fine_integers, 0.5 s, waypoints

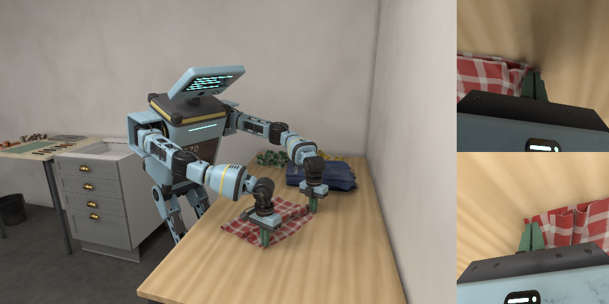R 658 -146 834, 1 0 -100, -100 0 -1, 2. L 657 182 834, 2 1 -100, 100 0 2, 2. Base. Camera 1231 -832 1448, -70 65 -29, 69 72 -5
65765,-14648,83369,-22147,22157,-178,205,65680,18236,83369,22111,22183,275,240,0,0,0

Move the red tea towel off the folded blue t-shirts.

65743,-14742,86971,-22170,22152,-119,79,65695,18140,87069,22112,22230,253,22,4,2,0
